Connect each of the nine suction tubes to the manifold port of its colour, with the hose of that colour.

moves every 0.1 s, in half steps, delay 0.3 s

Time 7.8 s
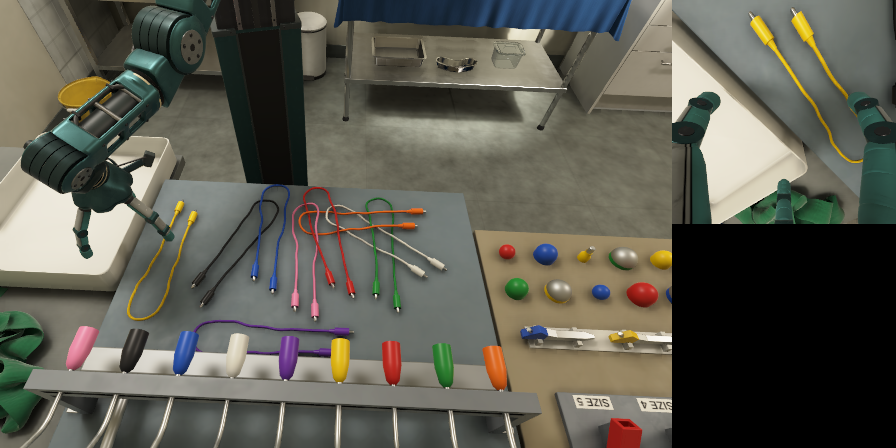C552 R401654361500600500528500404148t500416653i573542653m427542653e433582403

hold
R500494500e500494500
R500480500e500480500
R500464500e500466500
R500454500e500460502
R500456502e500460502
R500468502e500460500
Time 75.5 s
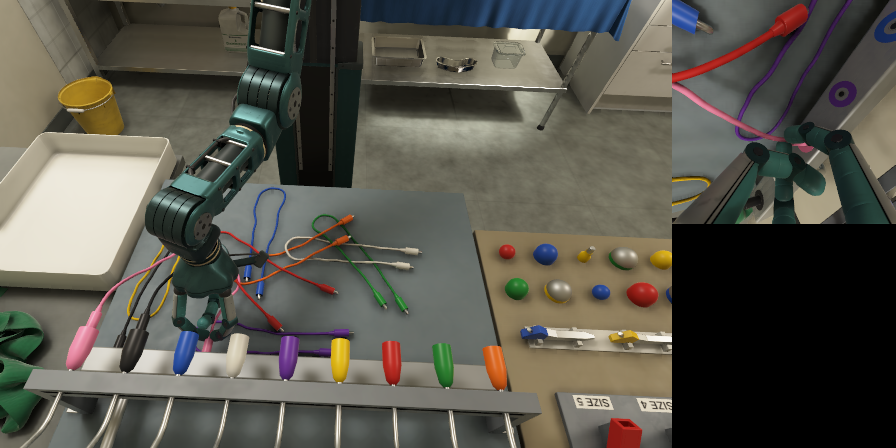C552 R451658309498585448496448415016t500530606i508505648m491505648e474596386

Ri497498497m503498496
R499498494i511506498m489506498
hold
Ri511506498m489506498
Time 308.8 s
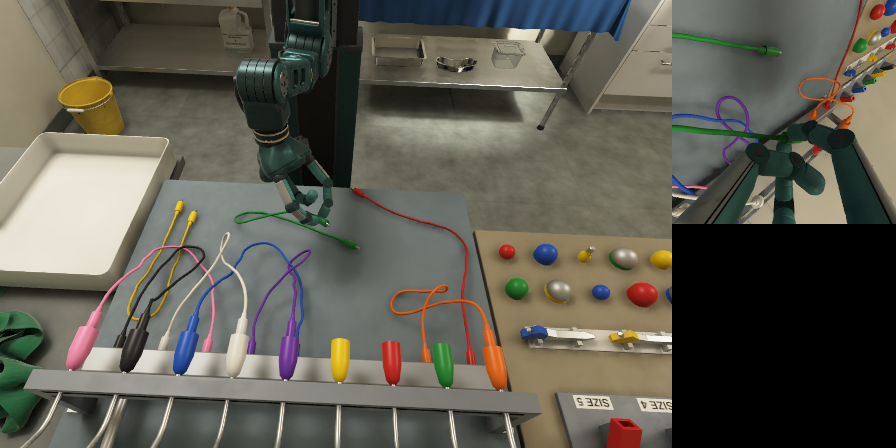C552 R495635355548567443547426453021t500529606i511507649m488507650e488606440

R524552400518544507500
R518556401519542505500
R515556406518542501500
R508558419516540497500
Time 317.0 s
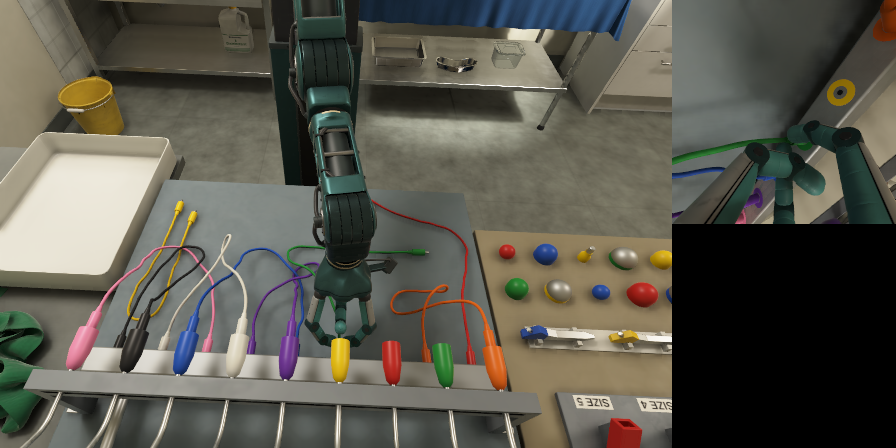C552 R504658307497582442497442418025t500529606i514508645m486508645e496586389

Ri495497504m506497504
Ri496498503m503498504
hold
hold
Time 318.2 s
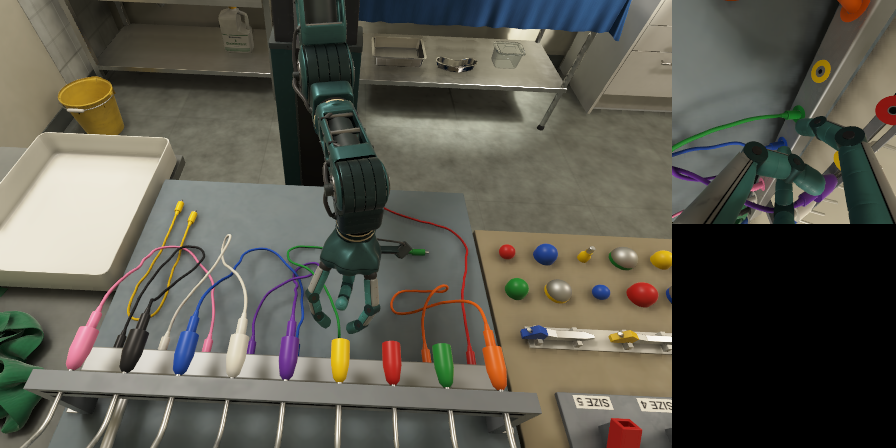C552 R504646313484580443477440423035t500529606i521512652m479512652e497591396

R474462527496566503500
R467472529496566503500
R459480532496566503500
R450490536498566502500
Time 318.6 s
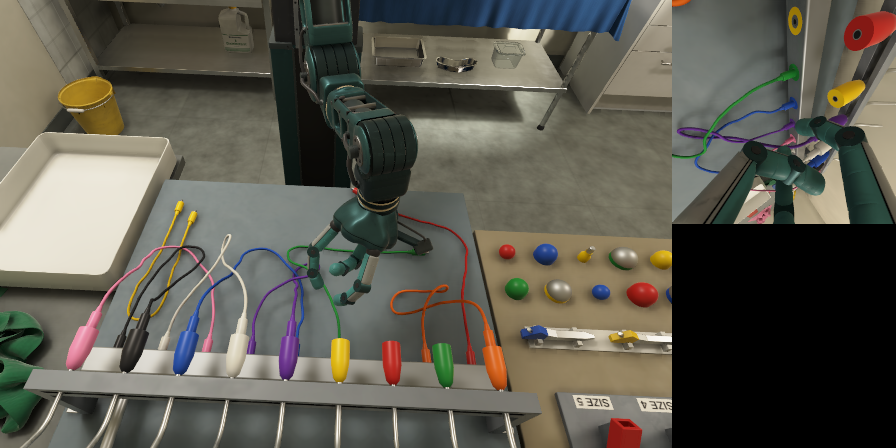C552 R501633319457578455444438445035t500529606i520512652m479512652e500592398

R442498539498566502500
R435506543498564502500
R429510548500564500500
R424512551500566500500
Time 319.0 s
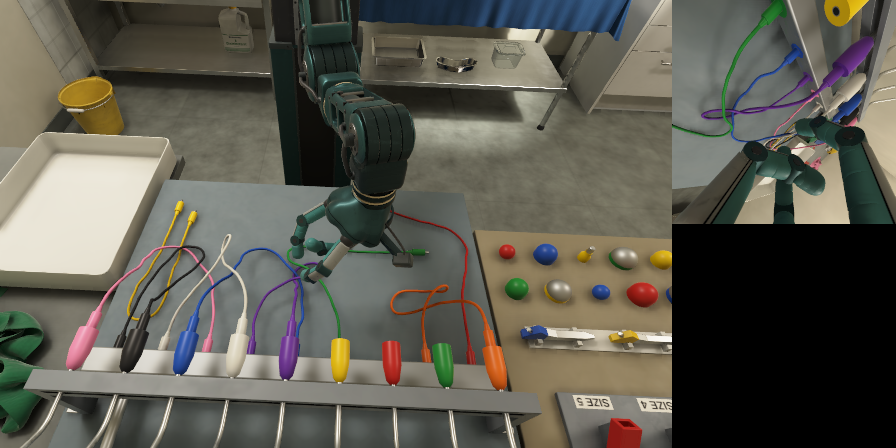C552 R491630327439577480426436480035t500529606i520512652m479512652e499592398

R418514554500566502500
R413518559500564502500
R412520561500564500500
R408522562500564500500
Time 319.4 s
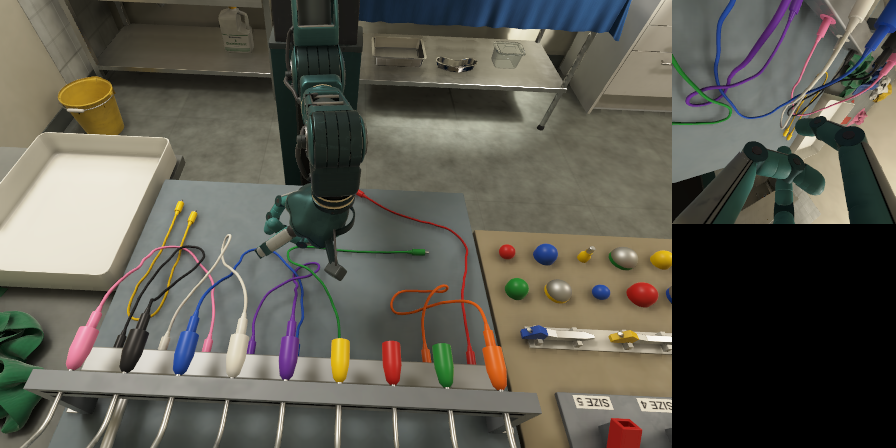C552 R475632339436576511426435518035t500529606i520512652m479512652e493593399

R406526564500564500500
R404528564502564500500
R404530562502562500500
R403534560500560500500
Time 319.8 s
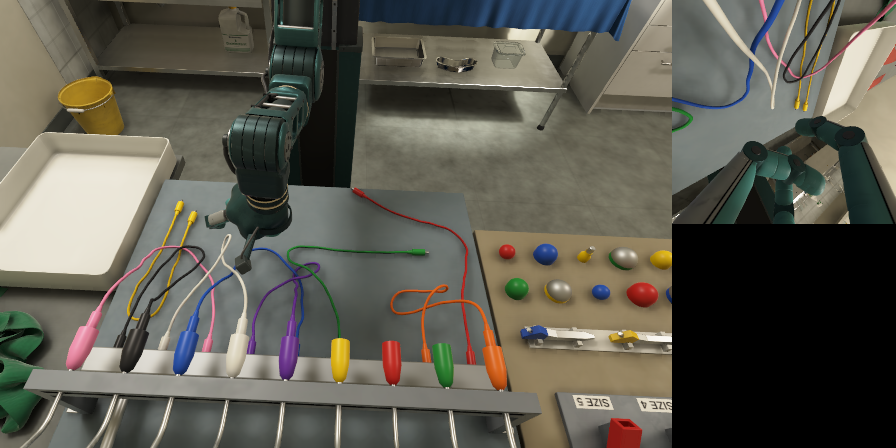C552 R455637353449576540443435551035t500529606i520512652m479512652e484595402

R405538560500560500500
R407542558502558500500
R409546555502554500500
R423548545500544500500
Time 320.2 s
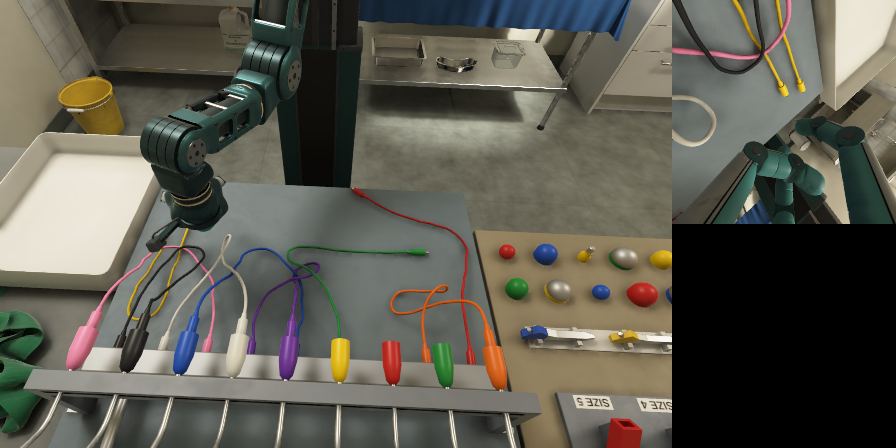C552 R435644368475576560472435571035t500529606i520512652m479512652e473595405

R443544533500534500500
R471526518500518500500
hold
hold
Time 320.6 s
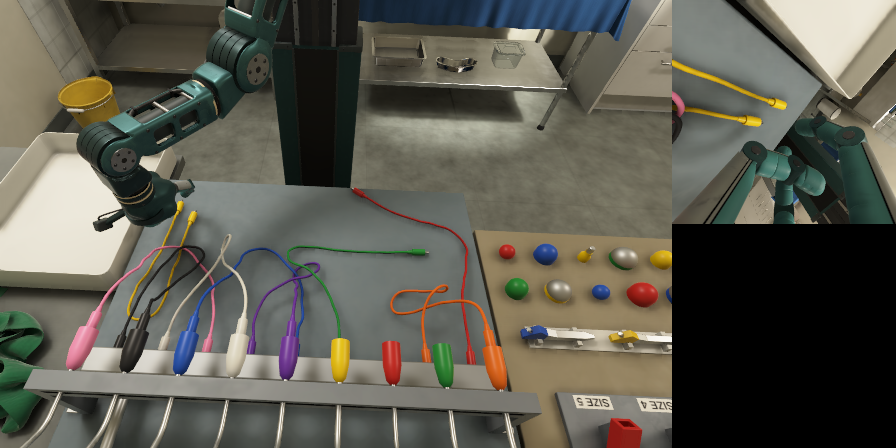C552 R417654379501575566500434575035t500529606i520512652m479512652e459591406

hold
R502518498500500502500
R500536498
R500544498500502500500
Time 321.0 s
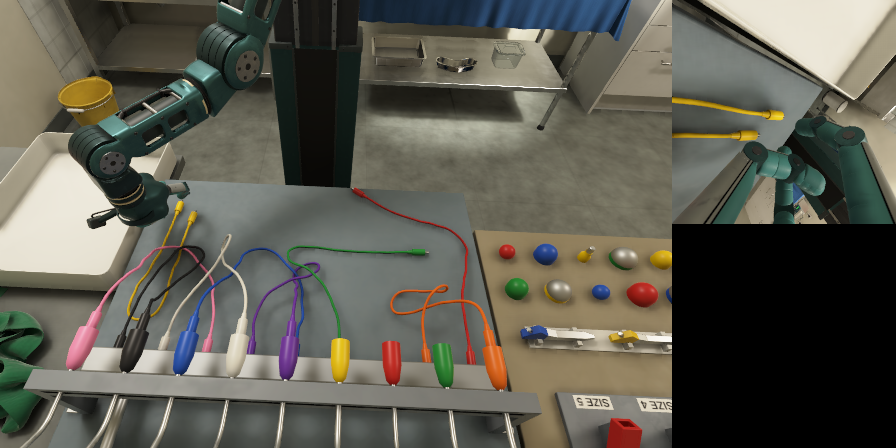C552 R415656381504575566504434575035t500529606i520512652m479512652e456590405

R500544498
R500532500
R500518500
hold
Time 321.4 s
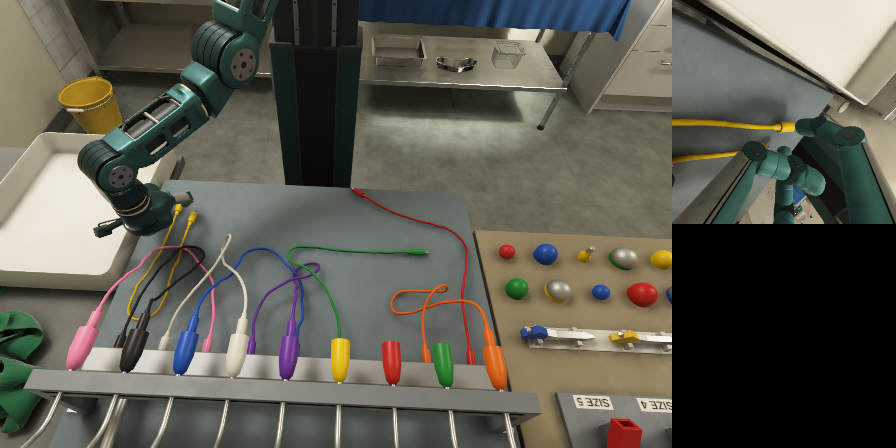C552 R415664380504575566505434575035t500529606i520512652m479512652e454588403

hold
hold
hold
Ri491495500m509495500
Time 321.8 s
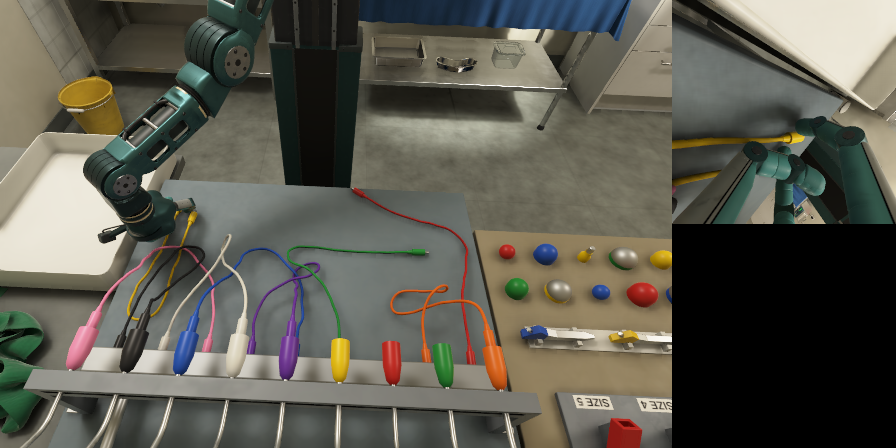C552 R415667380504575566505434575035t500529606i520512652m479512652e453586401

Ri479488490m520488491
Ri479488488m522488488
Ri479488485m522488485
Ri479488485m521488485
Ri479488485m521488485
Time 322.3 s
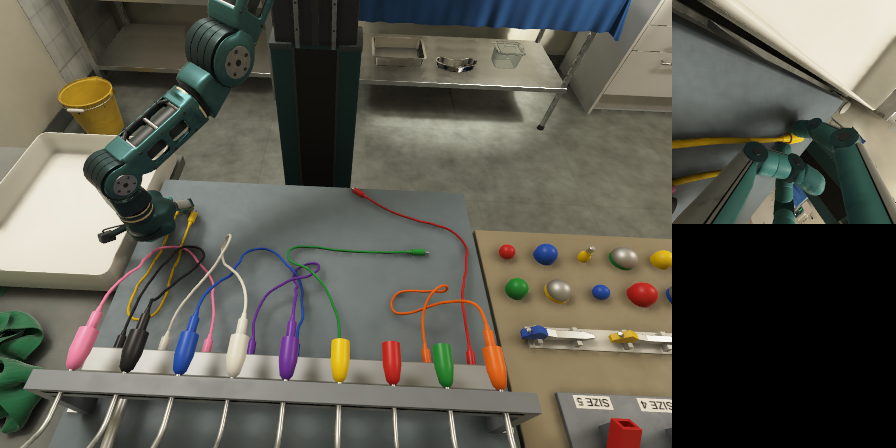C552 R415667380504575566505434575024t500529606i513508651m486508652e453586402

hold
hold
hold
R510476500502494502500
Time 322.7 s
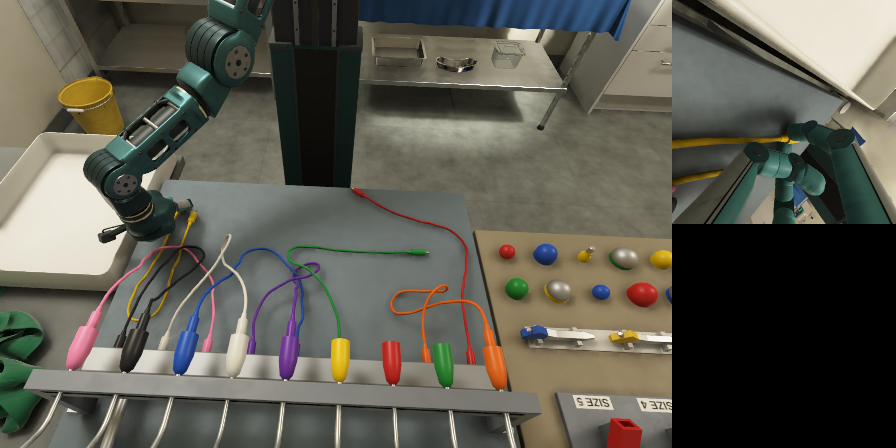C552 R415667380504575566505434575021t500529606i511506649m488507650e453586402

R522452500505484505500
R541438501508470509500
R557430502513458514500
R569428501513448518500
R578428502514442520500
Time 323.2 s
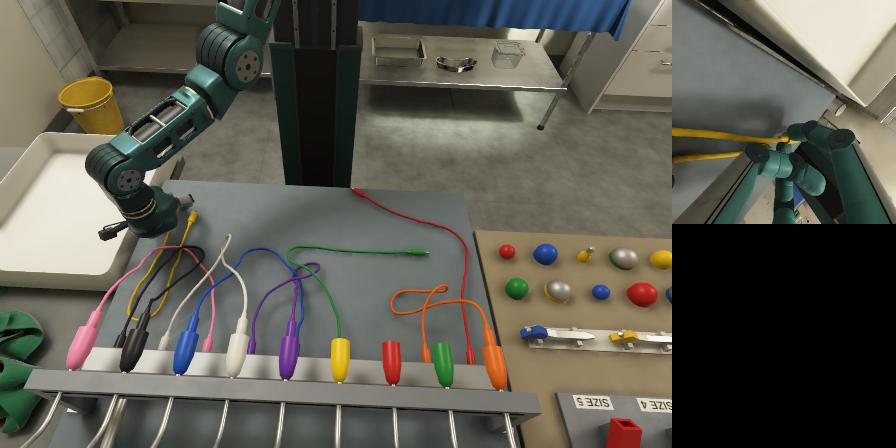C552 R417662380499574567502433574021t500529606i511507649m488507650e458590405

R582428501515438524500
R581432499513438526500
R579434500511438526500
R579438498507438527500
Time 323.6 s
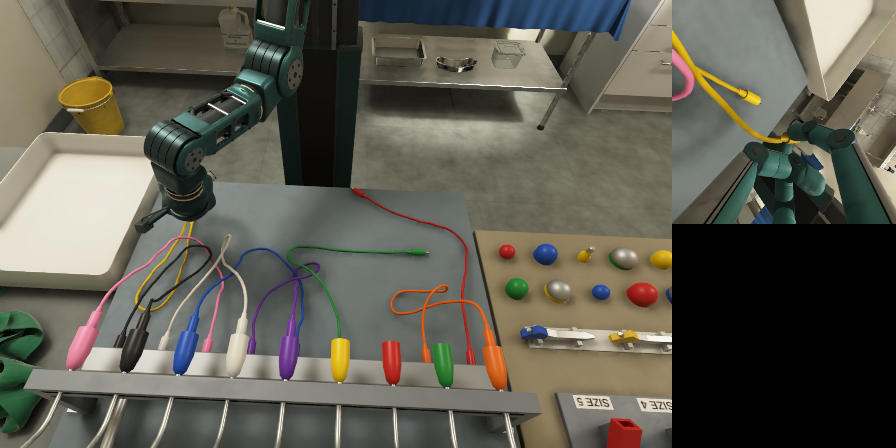C552 R430647380465567566485427566021t500529606i511507649m488507650e475599414

R582440493505438528500
R586440490503438528500
R591444485501438528500
R596450480499438527500
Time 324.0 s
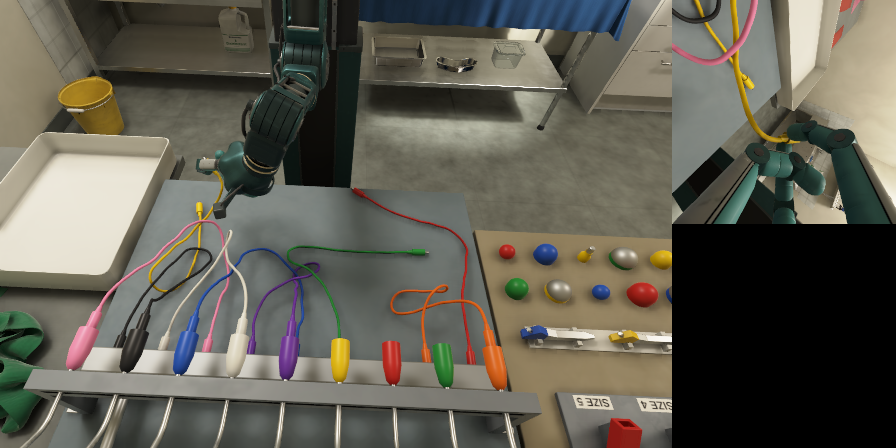C552 R446632379426552543473418551021t500529606i511507649m488507650e487604427

R605456475498440525500
R608464470498444523500
R614470465500448520500
R615476461501454516500
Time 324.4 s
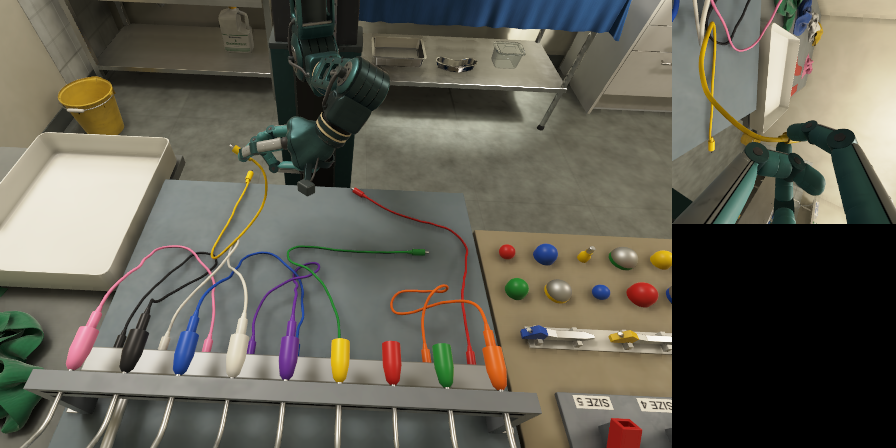C552 R466619375406534503469412537021t500529606i511506649m488507650e491605438

R614482459503458514500
R612484457504460511500
R609486453506458509500
R606488448509454506500
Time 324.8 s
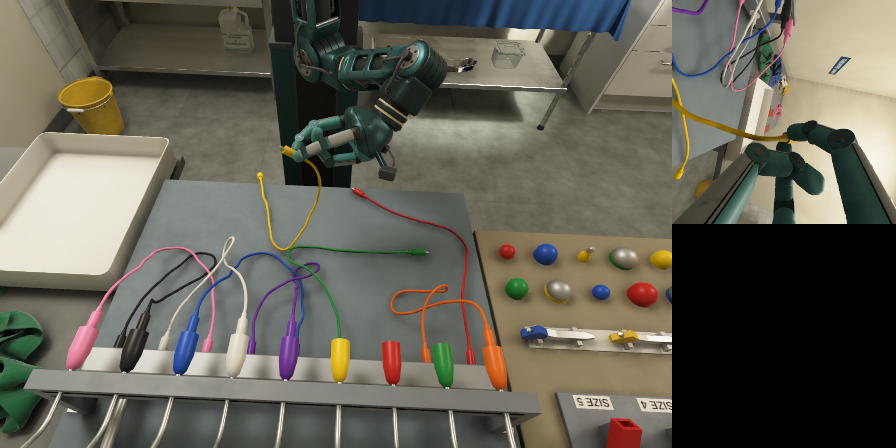C552 R490612367408520465471408525021t500529606i511506649m488507650e495605436

R593502442515448503500
R571522434522444500500
R540548430532442496500
R509574427537444493500
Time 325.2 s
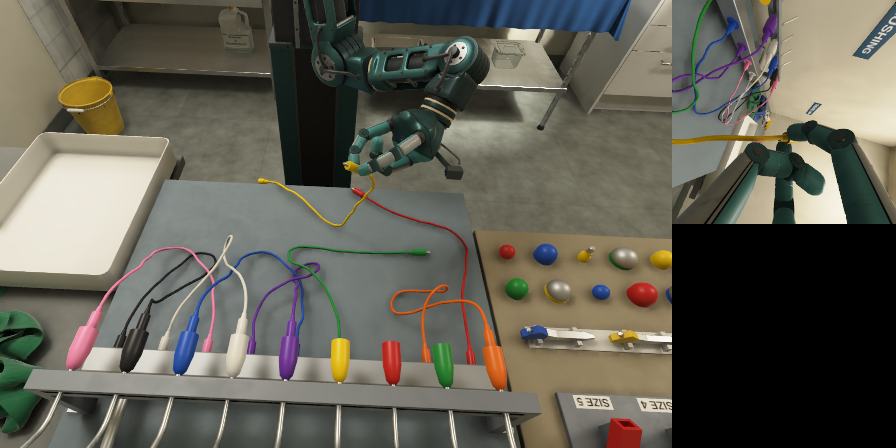C552 R515609356423515438472405512021t500529606i511506649m488507650e504603431

R489590427539448491500
R483596428541452492500
R483598428542456494500
R486598425542460496500
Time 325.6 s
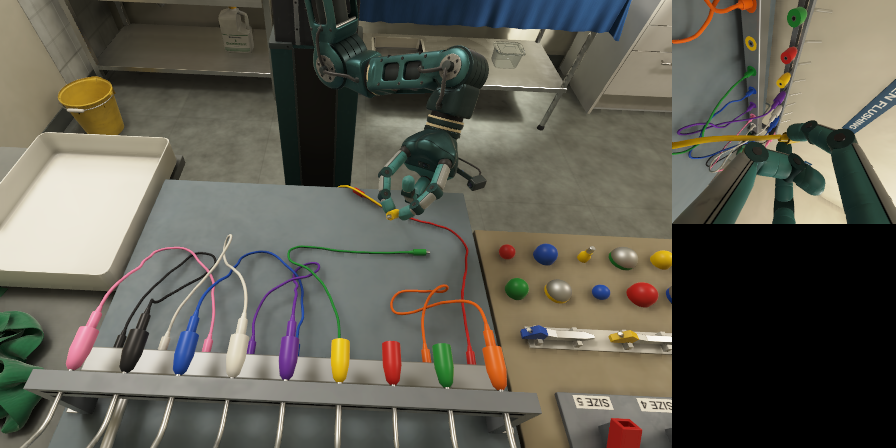C552 R526619340454533417472406479021t500529606i511506649m488507650e503603428

R489590429538464499500
R490580435533470502500
R493572442527474503500
R496550454519482503500
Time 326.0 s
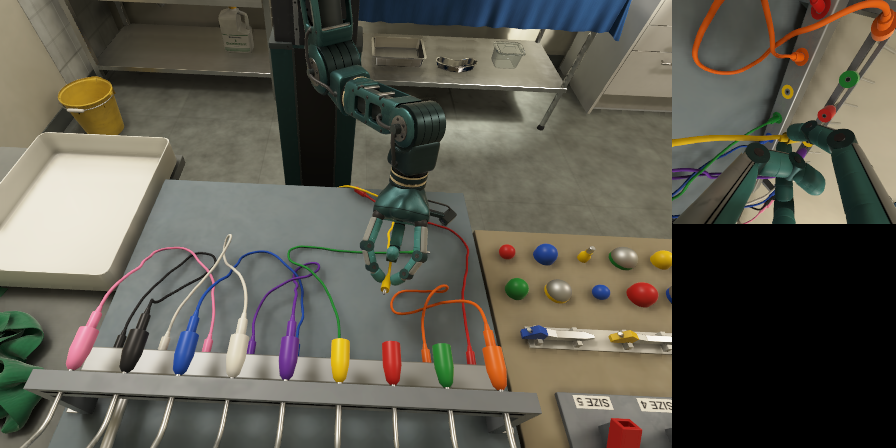C552 R524641324483559421482420443021t500529606i511506649m488507650e501601418

R496526466513490502500
R497510484
R499504496
hold
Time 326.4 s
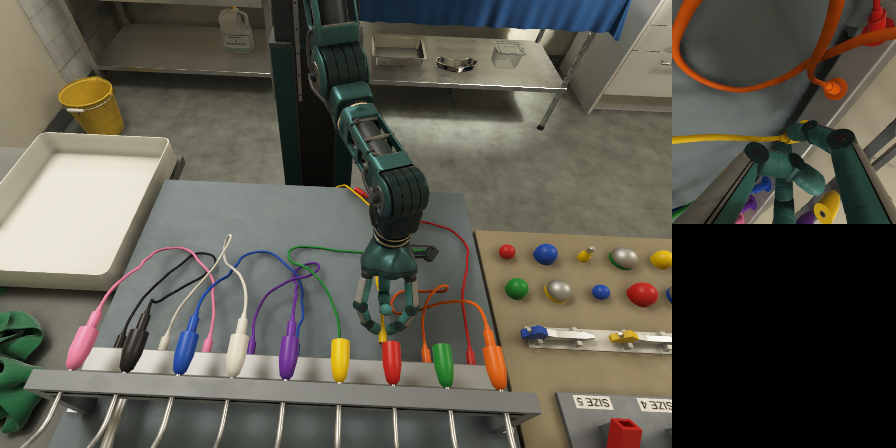C552 R523657311496574433495433426021t500529606i511506649m488507650e503592399

hold
hold
hold
hold
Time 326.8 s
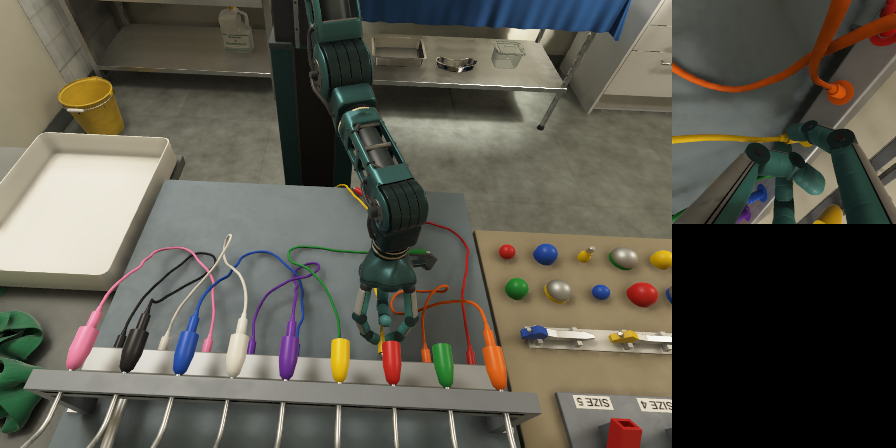C552 R522658309497575434497434425021t500529606i511506649m488507650e504589395

hold
hold
R500502500
hold
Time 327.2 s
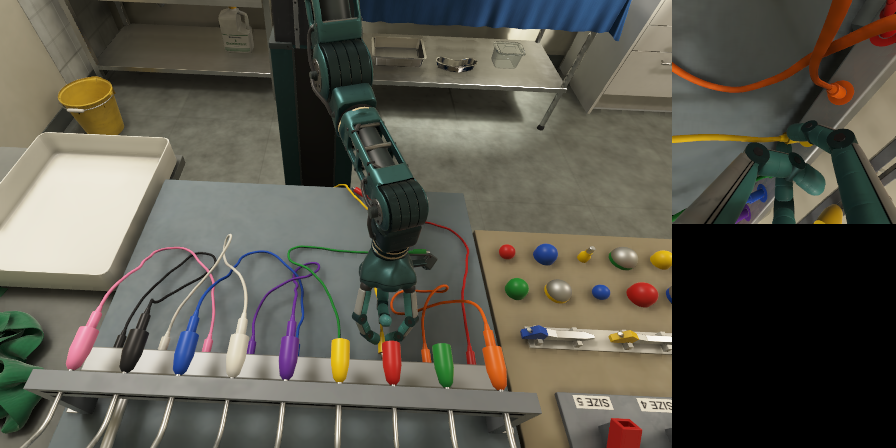C552 R523658309497576435497434425021t500529606i511506649m488507650e504589395

R500500500
R500498498
R499498492502500500500
R498498488504500499500
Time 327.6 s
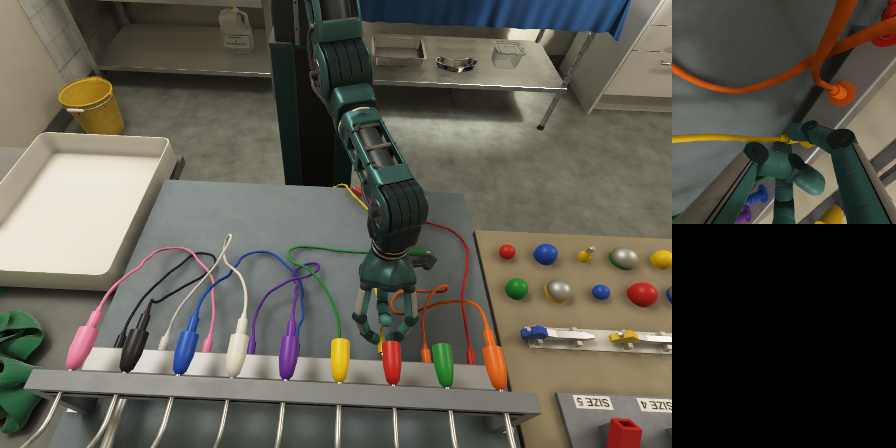C552 R523658309497576434497434425021t500529606i511506649m488507650e504589395

R499498486
R499500486
R499498484
R501496482
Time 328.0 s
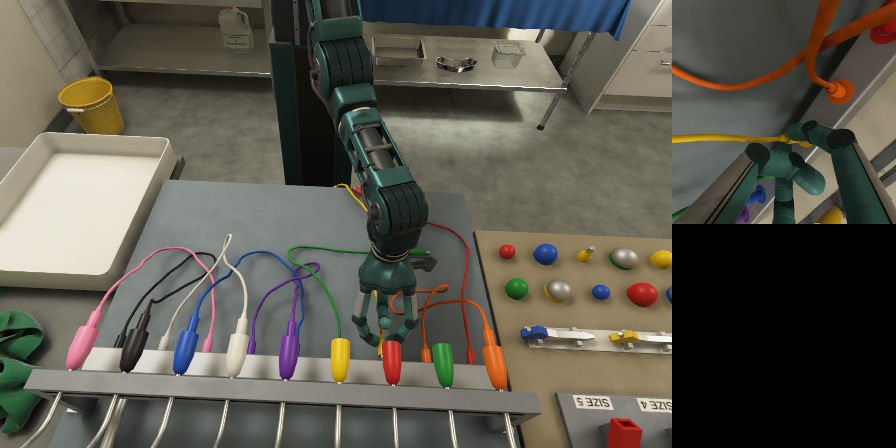C552 R522658308497576436497436424021t500529606i511506649m488507650e504587393

R500496478
R500498478
R498500480
R497500484
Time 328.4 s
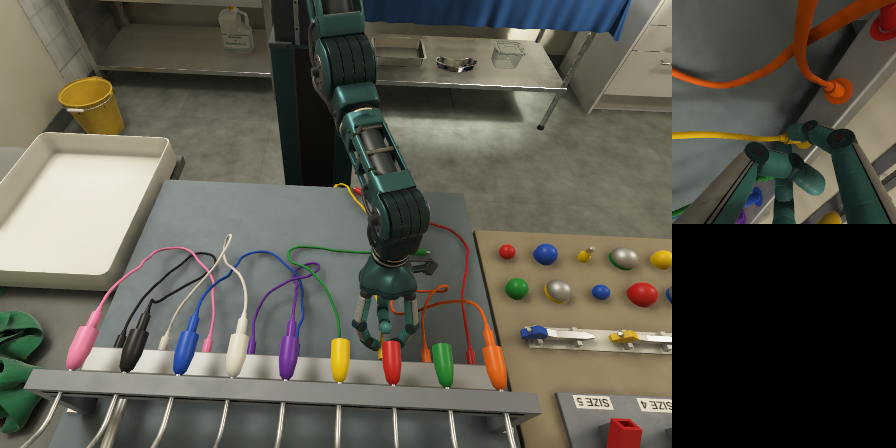C552 R522658306497577436497436423021t500529606i511507649m488507650e505585389

R498498490
R499496496
hold
hold
